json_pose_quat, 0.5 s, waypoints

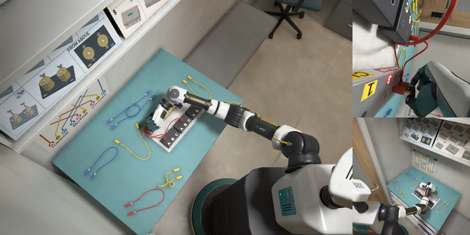R 594 -404 70, 84 11 -53, -11 99 3, 0, tips 18 40 103, 19 52 108, 7 43 71, -10 40 63, -21 40 56. Base. Camera 497 86 1272, -5 -41 -91, -100 0 5
{"arm": {"position": [0.594, -0.404, 0.070], "rotation": [0.485, -0.040, 0.873, 0.041], "gripper": 0.000, "thumb": [0.018, 0.040, 0.103], "index": [0.019, 0.052, 0.108], "middle": [0.007, 0.043, 0.071], "ring": [-0.010, 0.040, 0.063], "little": [-0.021, 0.040, 0.056]}, "base": [0.000, 0.000, 0.000]}

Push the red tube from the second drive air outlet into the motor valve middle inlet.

{"arm": {"position": [0.591, -0.407, 0.060], "rotation": [0.484, -0.039, 0.873, 0.041], "thumb": [0.022, 0.062, 0.090], "index": [0.025, 0.028, 0.087], "middle": [0.007, 0.043, 0.066], "ring": [-0.010, 0.041, 0.057], "little": [-0.021, 0.040, 0.053]}}
